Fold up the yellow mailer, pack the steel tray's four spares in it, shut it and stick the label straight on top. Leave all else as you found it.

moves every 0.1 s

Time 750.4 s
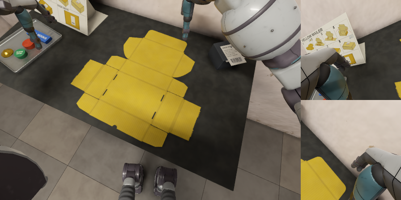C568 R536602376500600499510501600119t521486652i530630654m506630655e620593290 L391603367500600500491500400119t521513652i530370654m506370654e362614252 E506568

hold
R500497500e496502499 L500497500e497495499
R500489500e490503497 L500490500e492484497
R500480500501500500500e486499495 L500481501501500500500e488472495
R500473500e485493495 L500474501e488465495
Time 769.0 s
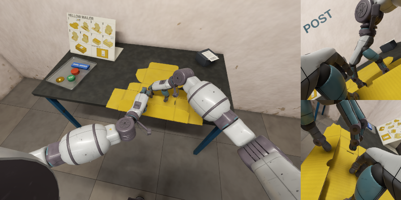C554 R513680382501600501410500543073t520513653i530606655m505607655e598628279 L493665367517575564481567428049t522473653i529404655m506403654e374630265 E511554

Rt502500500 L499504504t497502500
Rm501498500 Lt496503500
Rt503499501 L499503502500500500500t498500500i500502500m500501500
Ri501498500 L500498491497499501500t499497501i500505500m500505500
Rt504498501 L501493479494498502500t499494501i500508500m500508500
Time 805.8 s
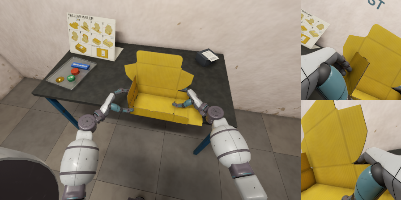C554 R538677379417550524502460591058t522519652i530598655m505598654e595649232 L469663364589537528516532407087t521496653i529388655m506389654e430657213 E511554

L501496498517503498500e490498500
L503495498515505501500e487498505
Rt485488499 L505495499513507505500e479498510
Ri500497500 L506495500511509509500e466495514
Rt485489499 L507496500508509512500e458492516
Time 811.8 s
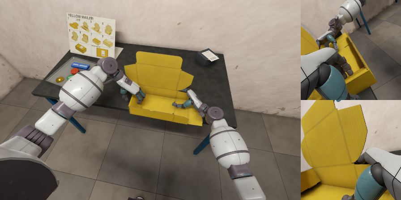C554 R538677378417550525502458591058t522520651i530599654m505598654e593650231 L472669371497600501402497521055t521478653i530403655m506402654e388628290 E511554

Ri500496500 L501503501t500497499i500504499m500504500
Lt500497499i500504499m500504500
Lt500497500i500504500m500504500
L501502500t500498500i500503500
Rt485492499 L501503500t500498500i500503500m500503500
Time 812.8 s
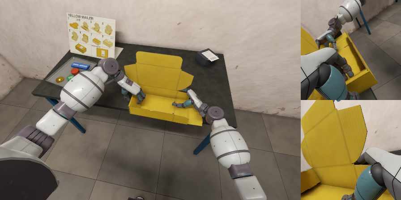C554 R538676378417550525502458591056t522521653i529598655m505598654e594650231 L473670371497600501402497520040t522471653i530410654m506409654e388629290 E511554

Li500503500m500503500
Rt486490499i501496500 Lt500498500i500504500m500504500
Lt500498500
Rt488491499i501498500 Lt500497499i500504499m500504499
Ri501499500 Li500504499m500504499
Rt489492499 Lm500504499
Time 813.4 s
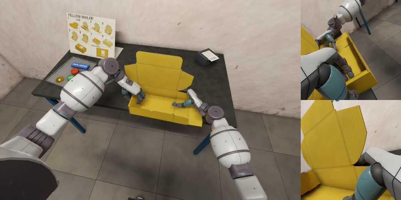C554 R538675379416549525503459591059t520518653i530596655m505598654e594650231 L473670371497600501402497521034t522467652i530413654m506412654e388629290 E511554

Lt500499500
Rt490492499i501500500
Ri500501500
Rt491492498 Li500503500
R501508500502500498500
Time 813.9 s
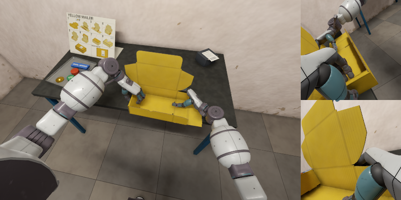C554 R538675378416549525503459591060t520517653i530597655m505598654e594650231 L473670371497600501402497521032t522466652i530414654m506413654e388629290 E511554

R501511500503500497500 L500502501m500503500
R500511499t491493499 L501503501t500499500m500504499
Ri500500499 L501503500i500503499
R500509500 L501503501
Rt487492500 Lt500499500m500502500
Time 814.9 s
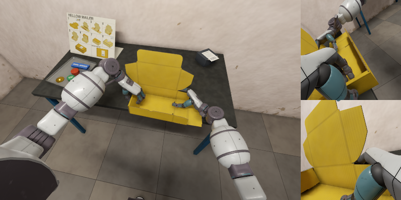C554 R538677379417550525502458591059t525519653i530599654m505598654e594650231 L473671372496600501402496521028t522465652i530417654m506416654e389629290 E511554

L501509508i500502500
Rt484490499 L501508508501501502500t499498500
Ri500498500 L501507508501501502500t499496499i500503500m500502500
L500507507500500503500t500495499i500503500m500503500
Rt484490499i501498500 L500508507500500503500t500494499i500504500
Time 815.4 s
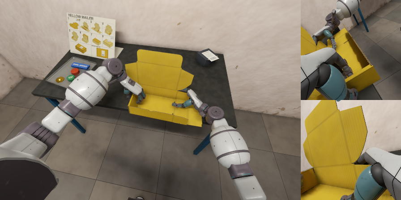C554 R538677379417550525502458591058t524519653i529598655m505598654e594650231 L473674375493600502403493522025t522463652i530418654m506418654e392629293 E511554

Rt483490499 L501508507501500503500t500494499i500505499m500503499
L501509508501500504500t500493499i500506499m500504499
L500510508501500504500t500492498i500507498
Ri501498499 L498508507500500499500t500491498
Rt482489498 L497507505499500493500t500490497i499507498m500505499
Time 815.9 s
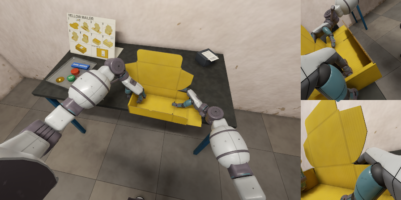C554 R538677379417550525502458591058t524520653i530598655m505598654e593650232 L474676378491600502403491523023t523463652i530419654m506418654e393628296 E511554

L496506504498500490500t500489497i499507498
L496505504497499489500t500488497i499508498m500505499
Rt482488498i500497500 L496504504497499489500
L497504504497500489500t500488497i500510498m500506498
Rt481488498 L497503504498500489500
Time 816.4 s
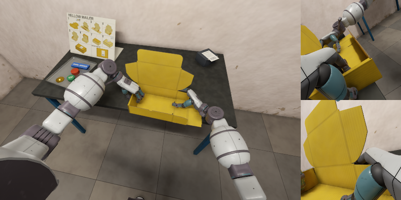C554 R538676379417550525502458591058t524519653i530598654m505598654e594650231 L473676377511599497403511523021t523460652i530419654m506418655e393630292 E511554

Rt481488498 L498502503498499489500t500487496i500512497m500508497
Rt481488498i501497500 L498502503497499489500t500486496i499513496m500509497
L498502503497500489500
Lt501485496i499514496
Rt481487497 L500502502500499497500t501484496m501509497
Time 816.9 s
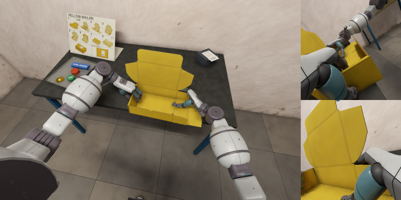C554 R538676379417550525503458591059t524519653i530598655m505598654e594650231 L473676378526596494406526522019t522459651i530420654m506419655e394632289 E511554

Rt480487497 Lt501483495i500515495m501510496
hold
Rt480488498 Lt501482494i500516495m500511496
Rt480489498 Lt500491497i500508498m500505498
Ri501498500 Lt500501500i500498500m500499500
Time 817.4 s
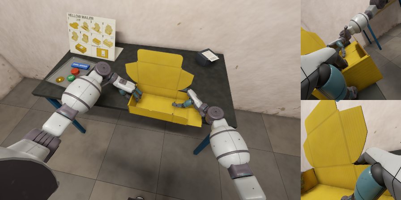C554 R538676379417549525503458591059t524518653i530597655m505598654e593650231 L472676378526596494406527521017t523458651i530421654m506420654e394633289 E511554

L502502501500500503500m500497500
Rt480490498 L504503501502500509500t500501500i499497500
L505503501503500515500
L505503500504500517500
Ri500499500 L504503500504500517500
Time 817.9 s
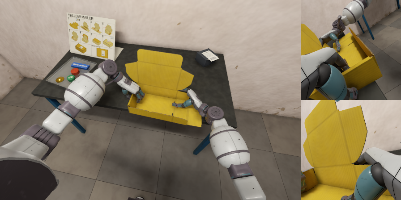C554 R538676379417549525503458591059t524518653i530598655m505598654e593650231 L473678378505600499403505522023t523461652i529417654m506417654e393630292 E511554

L504504500504500517500m500500501
Rt479490497 L504504500503500513500t499502501m500501500
Lt499498500i500503499m500503499
L500502501t500493499i500506499m500504498
Rt479490498 Li500505499
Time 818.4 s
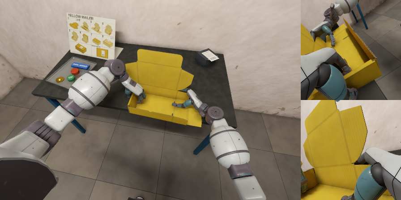C554 R538676379417549525503458591059t523518653i530598655m505598654e593650231 L474678378490599503403490522023t522461652i529418654m506417654e393628295 E511554

hold
Lt501491498i500507499m500505499
Ri501498500 Lt502480493i500514496m500508497
Lt503470489i500520494m500512496
Lt503470488i500520493
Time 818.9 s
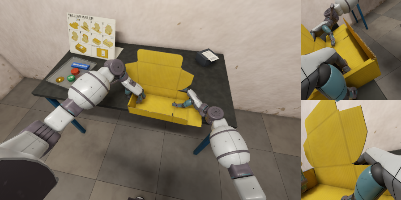C554 R538676379417549525503458591059t523519653i530598655m505598654e594650231 L473678378490599503403490522016t522458652i530422653m506421653e393628295 E511554

Lt503471489i500519494m500511497
Lt503472489
hold
Lt503474489i499512496m501505498
Lt503473489i499513496m501506498
hold
Li500513495
Lt503473488
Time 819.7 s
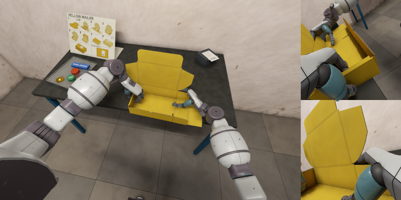C554 R539676379417550525503459591059t523519653i530598655m505598654e594650231 L473678378490599503403490522004t523453651i529429653m506428652e393628295 E511554

L504500501499500495500
L503499501498500491500
L502498501497500489500
L501498501497501488500
L501498501497501488500
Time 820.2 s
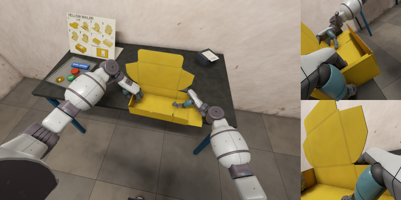C554 R539676379417549525503459591059t523519653i530598655m505598654e594650231 L472678378504600499403504522003t523452651i529429653m506428652e392630292 E511554

Ri501498499 L501498501497500488500
L501497502497500488500m500507497
L501498502498500488500
L501498501498500488500
Ri500499500 L501498501497500489500t503476490m500508496
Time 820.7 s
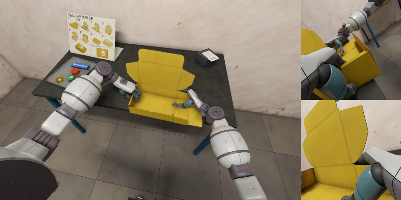C554 R539676379417549525503459591059t523519653i530598654m505598654e594650231 L472677378524597495406525522003t523451650i529428653m506427653e393632289 E511554

L502498501498500493500
hold
Rt479489498
Ri501499501 Lm500509495
hold
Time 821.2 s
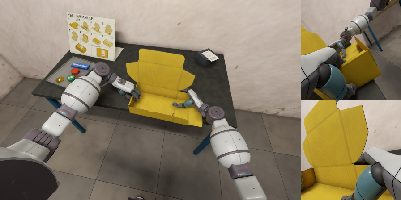C554 R539676379416549525503459591059t523519653i530598655m505598654e594650231 L472677378529596494407529521003t523451650i529427653m506427653e393633289 E511554

hold
L503499501500500499500
L504500501501500504500
L505500501502500509500
L505500501503500511500
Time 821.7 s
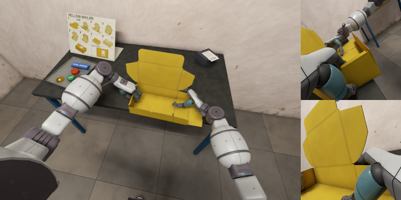C554 R539676379417549525503459591059t523519653i530598655m505598654e594650231 L472677378519598495405520522003t523451650i529428653m505427653e393632290 E511554

Rt480488497 L506501501503500512500m501510494
L506501500503500513500
Ri500498499 L505501500503500513500
L505501501503500513500
L505502501503500513500
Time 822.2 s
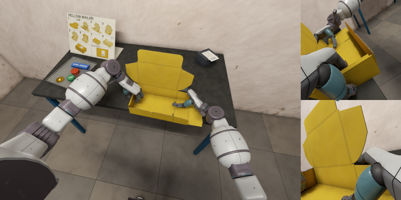C554 R538676379417550525502459591059t522519653i530598654m505598654e594650231 L472678378496600501403496523003t523452651i529429653m506428652e392629294 E511554

L505503500503500513500
Rt481488498i501498500 L504504500503499513500
L503504501502499508500i500512496
L502504501501500503500
hold
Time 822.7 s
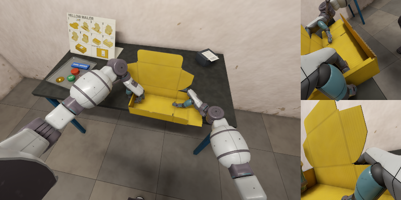C554 R538676379417550525502459591059t523519653i530599654m505598654e594650232 L473678378482598504404481522004t523453651i530429652m506429651e393627297 E511554

hold
R498509500505500497500t481487498
R498508499506500497500
Ri500497500
R498508500504500498500
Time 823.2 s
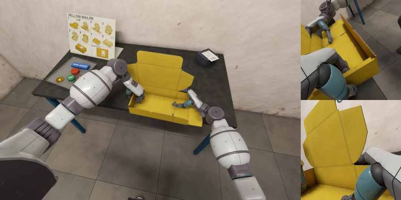C554 R538676379417550526502456590058t523520653i530598655m505598654e593650231 L473678378482598504404481522004t523453651i530429652m506429651e393627297 E511554

hold
Rt481486497i501497500
R499508501502501498500t481483497i501499500m500502500
R503504503499504500500t481480497i501502500m500504500
R507499505494508502500i501503500
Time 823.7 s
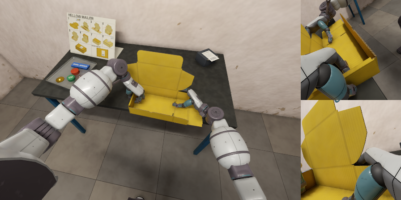C554 R539676379417549527504458591062t521516653i530598655m505600654e593650230 L473678378482598504404481522004t523453651i530429653m506429651e393627297 E511554

R511495505491510504500t483482497i501504500
R517492504491510504500t492488499i500502500
R526492500491508503500t505510501i499494500m500497500e534484494 Lt503473488i500511496m501508497
R536492496491506503500t510529500i499485498m500492499e537481493
R543495493491503503500t511542496i499478497m501488498e534481492
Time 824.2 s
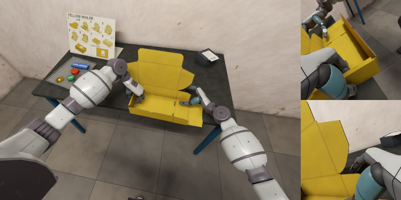C554 R552671379418549530522478595052t518522653i530591654m506597654e609643227 L473678378482598504404481522004t523453651i530429653m507429651e393627296 E511554

R545498490492501502500t505499500i500508500m500504500
R546499489492500502500m500508501
R543500489492499502500
R528500494
R510501498498500500500i500501500
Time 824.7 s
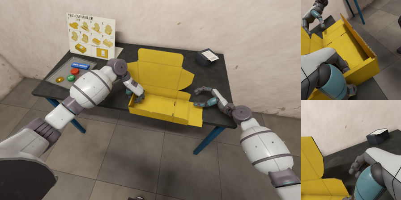C554 R571670374417549525522489597067t521514653i530602654m506602654e621636223 L473678378482598504404481522004t523453651i530429653m507429651e393627297 E511554

hold
hold
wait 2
R499503500
hold
hold
